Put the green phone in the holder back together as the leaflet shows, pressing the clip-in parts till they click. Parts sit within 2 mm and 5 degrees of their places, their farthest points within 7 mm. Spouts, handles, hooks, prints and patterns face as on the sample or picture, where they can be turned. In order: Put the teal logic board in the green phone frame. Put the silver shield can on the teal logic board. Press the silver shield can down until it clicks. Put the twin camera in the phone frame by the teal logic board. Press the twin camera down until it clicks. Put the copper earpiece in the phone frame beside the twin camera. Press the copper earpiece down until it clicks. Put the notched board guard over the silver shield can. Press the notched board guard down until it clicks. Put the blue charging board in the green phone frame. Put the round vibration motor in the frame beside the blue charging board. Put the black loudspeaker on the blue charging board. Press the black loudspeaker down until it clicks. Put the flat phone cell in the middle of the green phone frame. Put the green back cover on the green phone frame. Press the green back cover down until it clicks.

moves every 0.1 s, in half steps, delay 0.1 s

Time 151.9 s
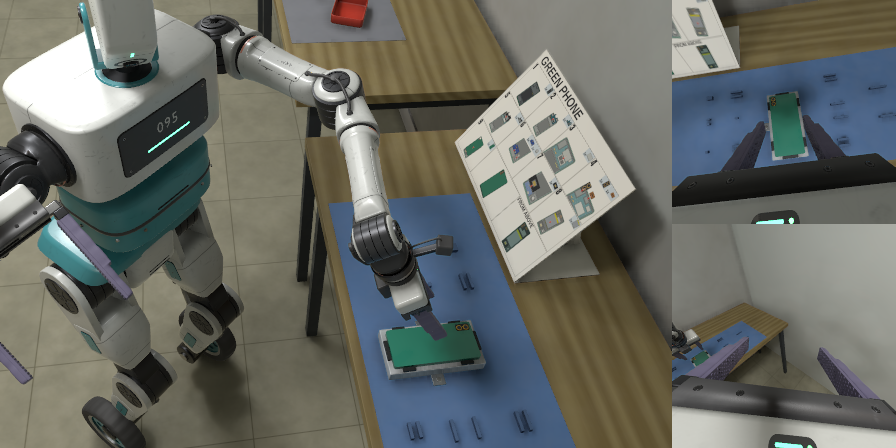C549 R441670348570549447433519429128e349693362 L564740408550586509517500402070e517679477

L497492501
L500498500
hold
hold
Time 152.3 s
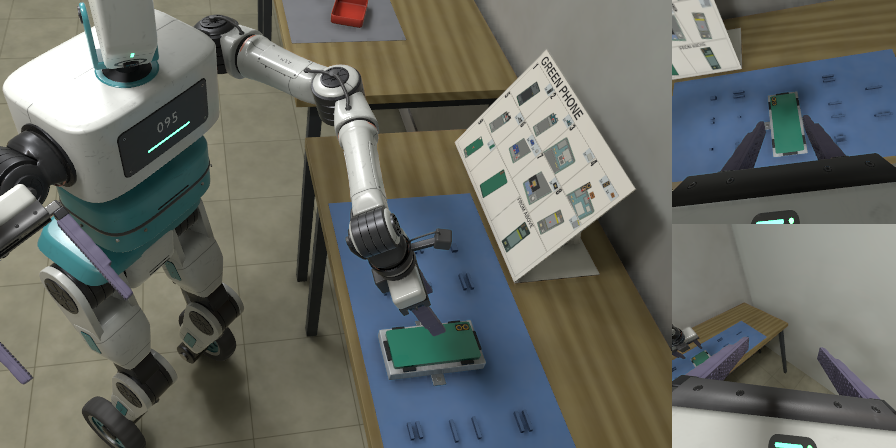C549 R441670348570549447433519429128e349693362 L563739408549586509518500402070e517678477

hold
hold
hold
hold
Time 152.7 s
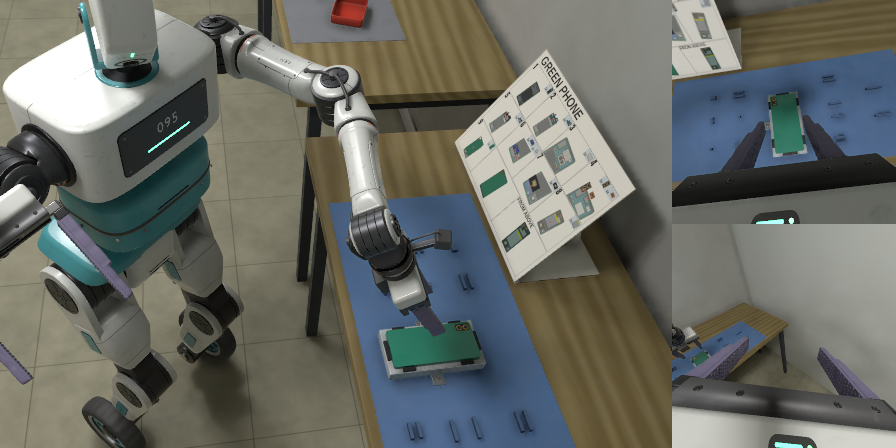C549 R441670348570549447433519429128e349693362 L563739408549586509518500402070e517678477

hold
hold
hold
hold
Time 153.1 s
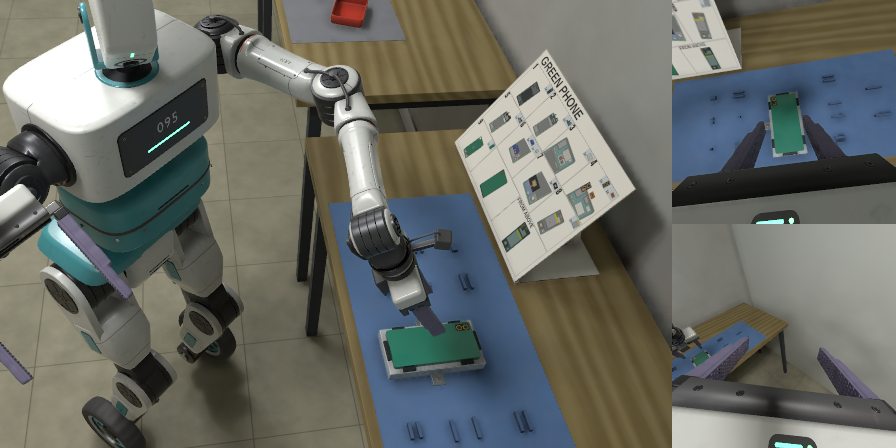C549 R441670348570549447433519429128e349693362 L563739408549586509518500402070e517678477

done
